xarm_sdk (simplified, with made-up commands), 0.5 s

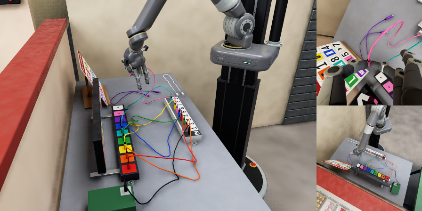R 301 -488 995, -29 -40 -87, 9 89 -44, 4, tips 0 -15 158, 30 95 176, 0 12 161, -30 96 176. Base. Camera 1370 367 1535, -74 -47 -48, -53 85 -1
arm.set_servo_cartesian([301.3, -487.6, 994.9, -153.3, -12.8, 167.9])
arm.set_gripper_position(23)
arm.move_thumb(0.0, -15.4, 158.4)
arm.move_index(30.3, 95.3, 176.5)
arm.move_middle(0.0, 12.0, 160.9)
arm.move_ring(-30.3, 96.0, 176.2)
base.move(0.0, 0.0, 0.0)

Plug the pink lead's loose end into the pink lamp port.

arm.set_servo_cartesian([414.6, -456.8, 974.7, -160.3, -38.4, 205.9])
arm.set_gripper_position(0)
arm.move_thumb(0.0, 3.5, 144.9)
arm.move_index(30.3, 95.2, 176.5)
arm.move_middle(0.0, -18.0, 137.9)
arm.move_ring(-30.3, 95.9, 176.2)
base.move(0.0, -0.1, 0.0)
